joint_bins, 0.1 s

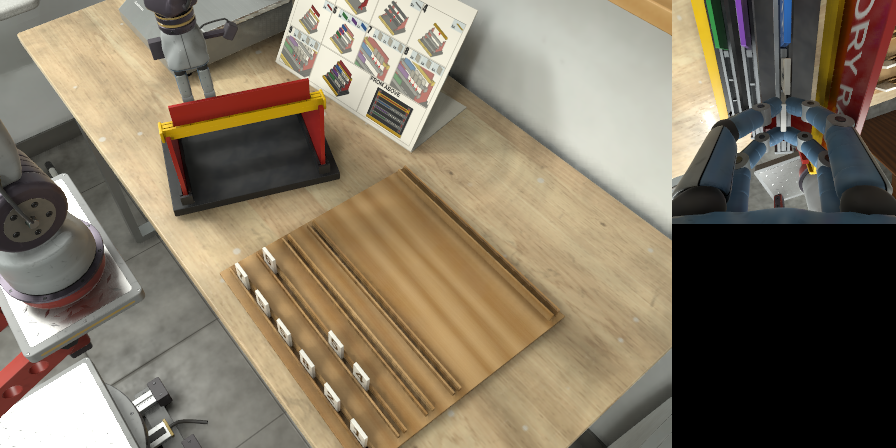R joints -10 -2 129 -7 54 123, 623 33 193, 0 -10 -99, -32 -94 10, 1, tips 19 -8 146, 18 8 147, -18 5 146, -18 -6 146. Torso joints 413. Base. Camera 332 -745 900, 36 47 -80, 79 -61 0

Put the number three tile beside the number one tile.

128 129 128 128 128 128 0 128 128 128 129 127 128 128 128 128 128 128 128 128 128 128 128
